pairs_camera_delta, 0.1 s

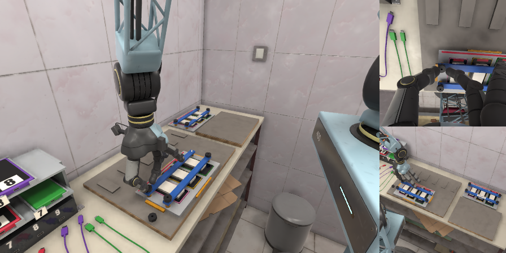R -116 151 539, -1 90 43, 51 -37 78, 12, tips 0 -18 176, 30 120 161, 0 17 178, -30 124 158. Camera 447, 1 -90 -43

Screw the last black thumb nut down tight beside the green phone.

position x=+0 y=+0 z=-1 grip=-1 thumb thumb_x=+0 thumb_y=+0 thumb_z=+0 index index_x=+0 index_y=+4 index_z=-4 middle middle_x=+0 middle_y=-2 middle_z=+0 ring ring_x=+0 ring_y=+1 ring_z=-1
